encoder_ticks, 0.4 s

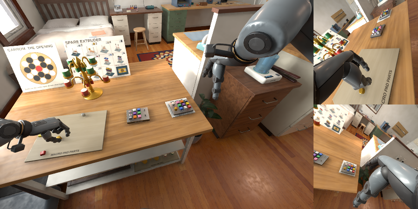R joints 58 70 -24 118 -110 97 -129, 493 -154 1141, 0 0 -100, 100 0 0, 96, tips 17 -13 122, 29 106 123, 6 107 125, -18 107 121. L joints -48 78 27 121 93 -39 -23, 404 458 879, 3 -2 -100, -90 43 -4, 9, tips 17 -29 123, 25 -64 125, 6 -44 75, -13 -40 66. Torso joints 649. Camera 130 5 1405, 69 5 -72, 7 -100 0
2708,2843,1778,3394,792,3157,578,96,17,-13,122,29,106,123,6,107,125,-18,107,121,1498,2937,2359,3421,3108,1606,1787,9,17,-29,123,25,-64,125,6,-44,75,-13,-40,66,649

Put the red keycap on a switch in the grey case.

2710,2843,1778,3392,793,3158,577,96,17,-13,122,29,106,124,6,107,125,-18,107,121,1583,2870,2379,3203,3327,1357,1344,9,17,-29,123,25,-64,125,6,-44,75,-13,-40,67,648
